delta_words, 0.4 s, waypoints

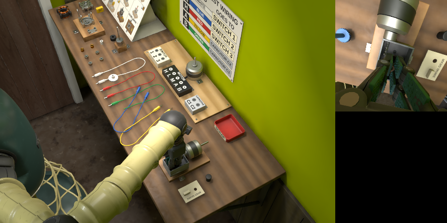R -7 1180 657, 0 100 0, 48 0 -88, 7. Camera 1246, -2 80 60, 100 2 0

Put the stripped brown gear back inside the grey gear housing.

R right 0 open 11
